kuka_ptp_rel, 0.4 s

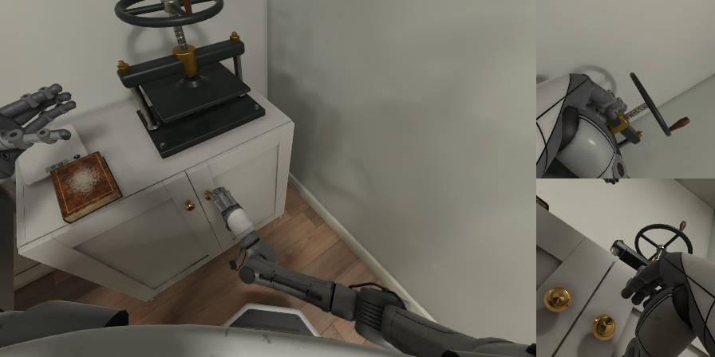R joints 19 5 -73 78 60 45 -44, 495 217 215, 69 68 -26, 19 18 97, 78, tips 11 4 134, 25 98 135, 6 99 135, -11 99 131. L joints -18 32 47 129 -83 46 -123, 410 403 635, 57 -81 12, -82 -58 -1, 104, tips 9 10 133, 25 -112 135, 7 -113 135, -11 -113 131. Torso joints 615. Camera 127 10 867, 60 6 -79, 10 -99 0

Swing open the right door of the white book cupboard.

R: PTP_REL {A1 3.66, A2 -4.36, A3 -2.08, A4 -9.27, A5 -1.15, A6 5.54, A7 4.67}
R: GRIP(62.8)
R: SET_thumb({thumb_x 1.0, thumb_y 5.8, thumb_z -0.1})
R: SET_index({index_x 0.0, index_y -6.2, index_z 0.0})
R: SET_middle({middle_x -0.1, middle_y -6.3, middle_z 0.0})
R: SET_ring({ring_x 0.1, ring_y -6.4, ring_z 0.0})
L: PTP_REL {A1 0.00, A2 0.03, A3 0.00, A4 0.04, A5 -0.04, A6 -0.02, A7 0.08}
